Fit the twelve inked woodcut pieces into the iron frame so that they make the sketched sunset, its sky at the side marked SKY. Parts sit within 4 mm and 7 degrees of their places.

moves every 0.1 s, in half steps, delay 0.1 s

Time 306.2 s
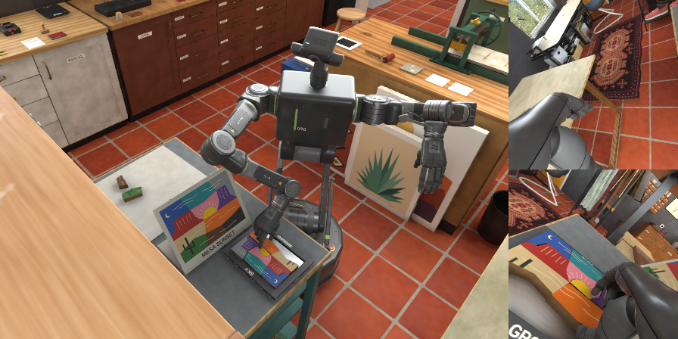C543 R514787462486597483437478425031t515515624i515578625m506544574r490540566l478539559e471704497 L641717479500600500514500599096t515512623i521394624m504394625r487393622l472396602e698702549

hold
hold
R502484501505500496500t500495500i500506500
R504466505510500491500t500489500i500511500
R497438505515502487500t500484500i500516500e468450518
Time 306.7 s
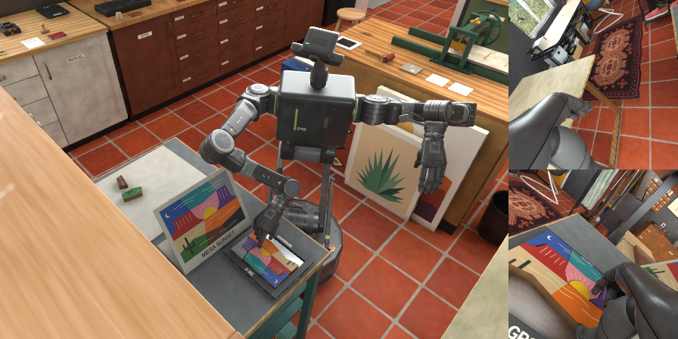C543 R515784462489598486437482425038t515511624i515583626m506544574r490540566l478539559e469701498 L641717479500600500514500599096t515512623i521394624m504394625r487393622l472396602e698702549

R487414506517504487500t500482500i500517500e456434528
R476388509513504488500t500486499i500513499e450422542
R463374517508506493500t500492499e445422552
R451368523505508496500e441424562
R442378528505510496500e440442570
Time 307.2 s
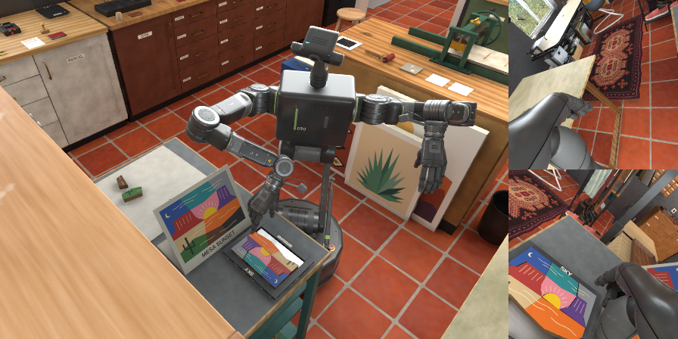C543 R508757466496600496432495427065t515492624i515598626m506544574r490540566l478539559e456683509 L641718479500600501514499599096t515512623i521394624m504394625r487393622l472396602e698702549

R428382532503510497500e434448585
R415394538503510497500e433462596
R405408544503508497500e430480607
R395420546503508497500e430498615
R386436551504510499500e432516621
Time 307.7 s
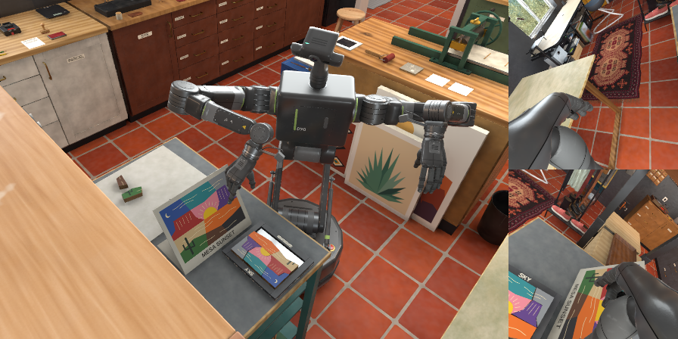C543 R483729477500600499426499433065t515491624i515598626m506544574r490540566l478539559e437675535 L641717479500600500514500599096t515512623i521394624m504394625r487393622l472396602e698702550

R381452555502510499500e442536620
R377466556502508499500e449554622
R375476557502508499500
R371490558501508502500
R373498557501508502500
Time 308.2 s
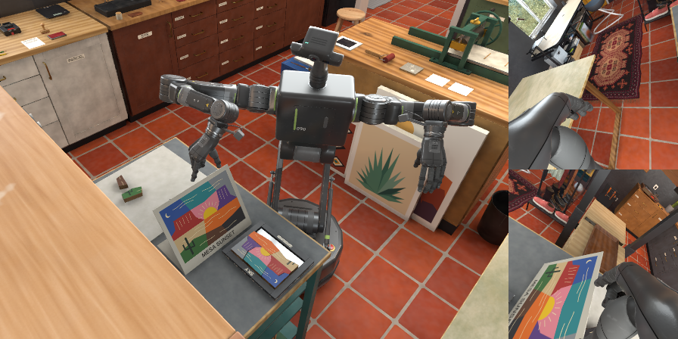C543 R454722490501600499422500438065t515491624i515598626m506544574r490540566l478539559e425690566 L641717479500600500514500599096t515512623i521394624m504394625r487393622l472396602e698702550

R373506557501508502500
R373512557501508502500
R375522557501508502500e514580581
R377530556501510502500
R380540553500510500500
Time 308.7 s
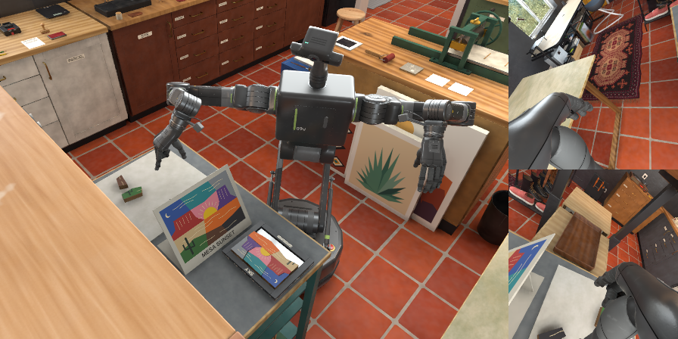C543 R421726505500600499417500444065t515491624i515598626m506544574r490540566l478539559e426711589 L641717479500600500514500599096t515512623i521394624m504394625r487393622l472396602e698702550

R384548552501508502500
R388562551501508502500e525548549
R393572547501510502500e524546539
R404586542500510500500
R413596537501510502500
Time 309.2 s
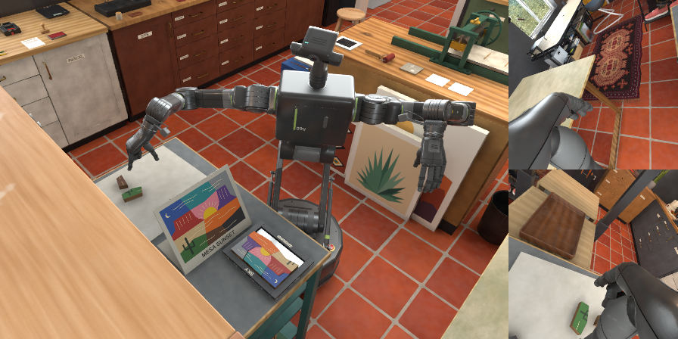C543 R393744518501600500413501451065t515491624i515598626m506544574r490540566l478539559e432722601 L640717479500600500514500599096t515512623i521394624m504394625r487393622l472396602e698702550

R424608533501510502500
R435614526499510502500e513520517
R449614519499510502500e511522509
R462604514499508502500e507518502
R475580508499506502500
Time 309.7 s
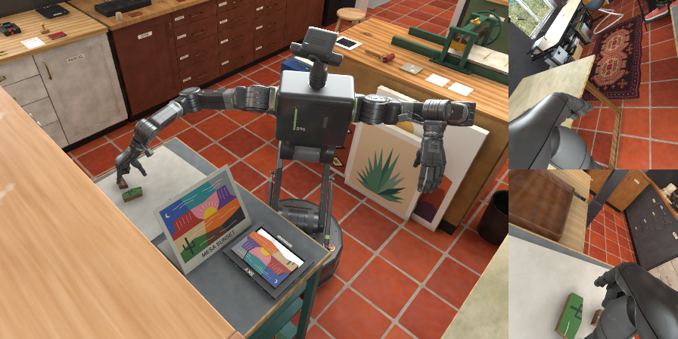C543 R377772525501600500409501458065t515491624i515598626m506544574r490540566l478539559e435727605 L640717479500600500514500599096t515512623i521394624m504394625r487393622l472396602e698702549

R486558502
R495528497
hold
hold
hold
hold
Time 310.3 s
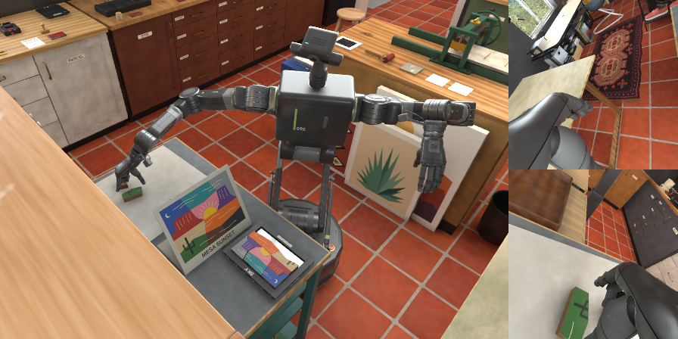C543 R375780526500600500409500459065t515491624i515598626m506544574r490540566l478539559e435727605 L640717479500600500514500599096t515512623i521394624m504394625r487393622l472396602e698702550

hold
R503498495
hold
R503498495
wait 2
R499512498
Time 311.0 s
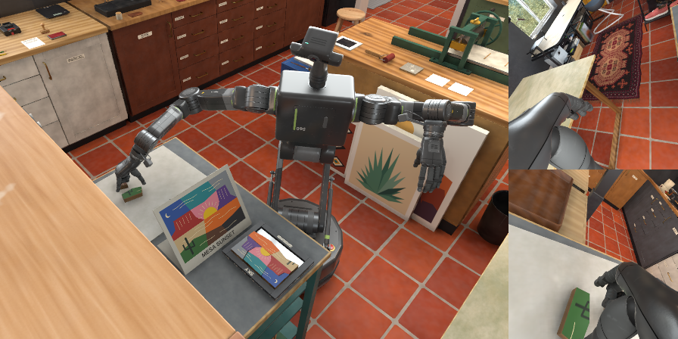C543 R375780525500600500409500459065t515491624i515598626m506544574r490540566l478539559e435727605 L640717479500600500514500599096t515512623i521394624m504394625r487393622l472396602e698702550

R499528498
R499536498e501508496
R499534498e500510494
R501526498
R502518499
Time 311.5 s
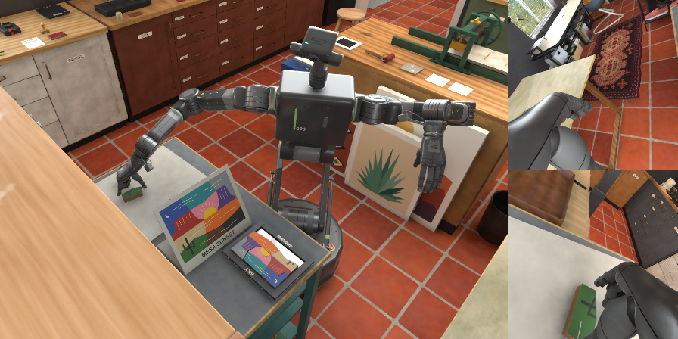C543 R375787525500600500409500459065t515491624i515598626m506544574r490540566l478539559e435728604 L640717479500600500514500599096t515512623i521394624m504394625r487393622l472396602e698702549

R501508498
hold
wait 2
Rt500508500i500499499
R500498500t500513500i500494499
Rt500513500i500494499
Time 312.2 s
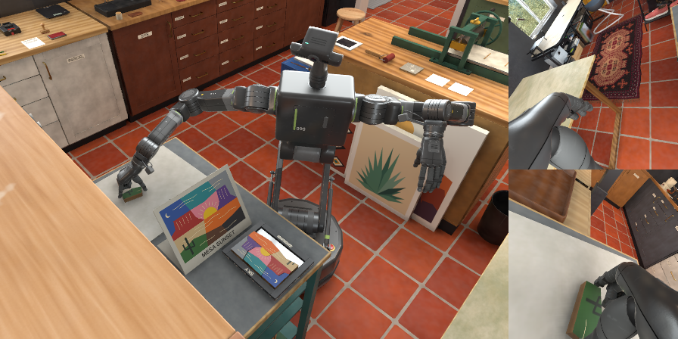C543 R375789525500600499409500459059t515496624i515595627m506544574r490540566l478539559e435729604 L640717479500600500514500599096t515512623i521394624m504394625r487393622l472396602e698702549

Rt500503500i500497499
Rt500505501i500501501m500500499
Rt500510501i500494502m500500497r500500497l501500498
Rt501515501i501489503
Rt501512501i501487502m500500497r500500497l501500497
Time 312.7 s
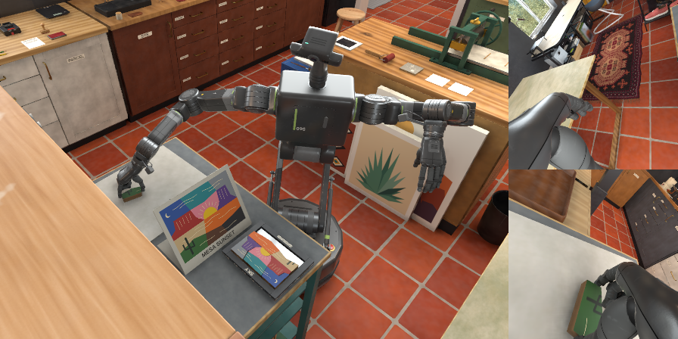C543 R375789525500600499409500459052t515503624i515596626m506544573r490540564l479539558e435729604 L640717479500600500514500599096t515512623i521394624m504394625r487393622l472396602e698702549

Rt501513500i501485501m500500497r500500497
Rm500500497r500500497l500500498
Rt500514500i500487501m500500497r500500497l500500498
Rt500515500m500500497r500500497l500501498
hold
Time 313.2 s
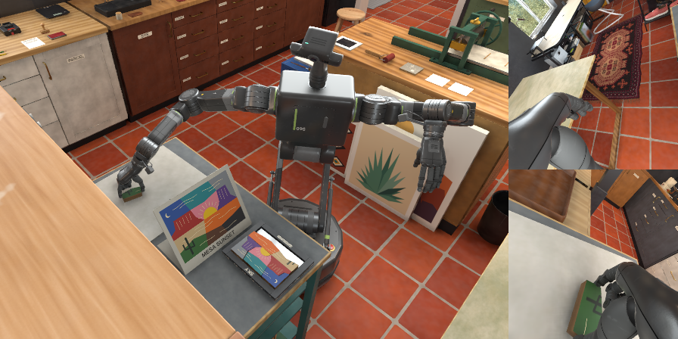C543 R375789525500600500409500459052t515502624i515594626m506544568r490540560l479540555e435729604 L640717479500600500514500599096t515512623i521394624m504394625r487393622l472396602e698702549

Rm500500497r500501498l500501498
R499488498
R501470498t501514500m500500497r500501498l500501498
R506444494500498500500
R520420490500492500500e500490508
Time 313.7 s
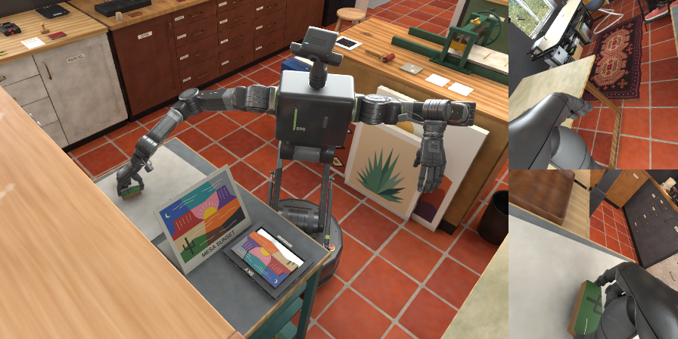C543 R375783525500600499409500459051t515503624i515595626m506544564r490541557l478541552e435727605 L640717479500600500514500599096t515512623i521394624m504394625r487393622l472396602e698702549

R536400481502484499500m500501499r499501499e503494510
R555386473502478499500e500490506
R567384467500472500500e496486501
R576386462500470500500i501486502r500502499e492484494
R581392459502468499500e487484483
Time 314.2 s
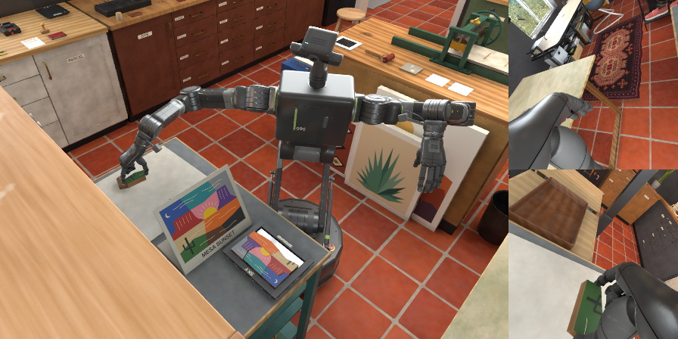C543 R389756519499600499419499442052t515503624i515595626m506545563r490542556l478542551e435725606 L640717479500600500514500599096t515512623i521394624m504394625r487393622l472396602e698702549

R589396454501468498500e482482474
R596404452501466498500e479480467
R602414450500466500500
R607424447500466500500
R613436445501466498500
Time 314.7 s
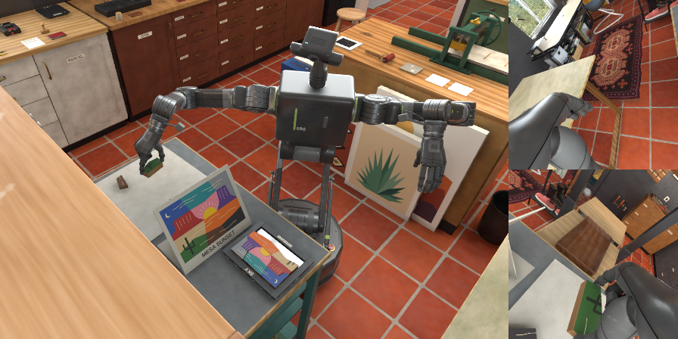C543 R414732508499600499439499421052t515503624i516595627m506545563r490543556l478542551e430718598 L640717479500600500514500599096t515512623i521394624m504394625r487393622l472396602e698702550

R618444441501464498500
R622456440499464498500
R625468437499466498500
R625480437499468498500
R628490438500468500500
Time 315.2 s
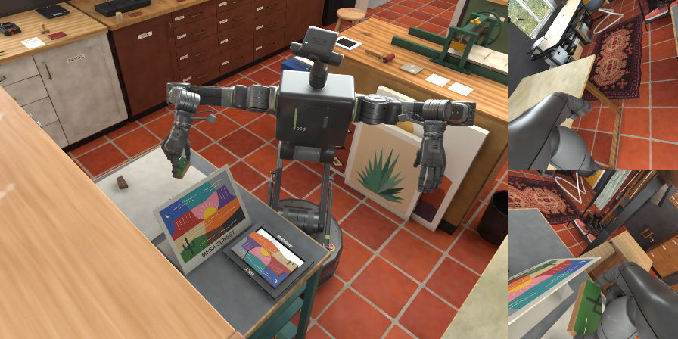C543 R446722493500600500466499406052t515503624i516595627m506545563r490543556l478542551e425704583 L641717479500600500514500599096t515512623i521394624m504394625r487393622l472396602e698702550

R628500438500468500500
R628510438499468498500e504432415
R626518439499466498500e509430414
R624526439499466498500
R620536441499466498500
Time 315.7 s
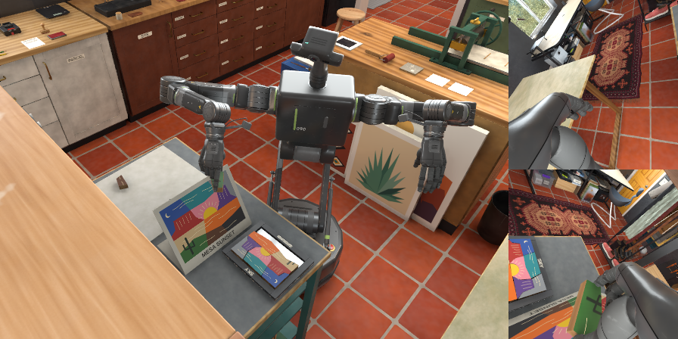C543 R478725478499600500494500400052t515503624i516595627m506545563r490543556l478542551e426687560 L641717479500600500514500599096t515512623i521394624m504394625r487393622l472396602e698702550

R618546441499466498500
R617556444499466498500e538472392
R611564445499466498500e543484395
R605574447498466499500e552498394
R598582451498468499500
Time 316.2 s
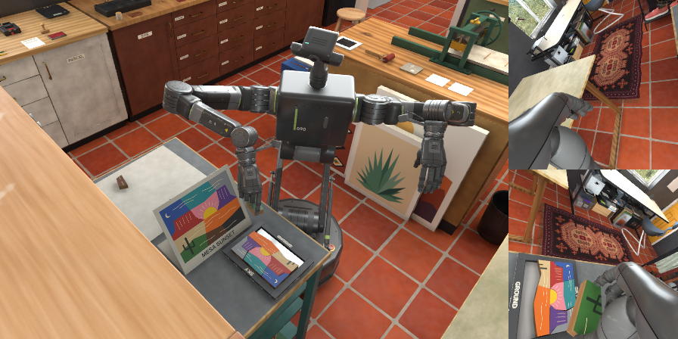C543 R508741464499600501525501403052t515503624i516595627m506545563r490543556l478542551e437680532 L641717479500600500514500599096t515512623i521394624m504394625r487393622l472396602e698702550

R592590453498468499500
R587598455498468499500
R581604459498468499500
R572602463498472499500e558556430
R562596469498474499500e554550444
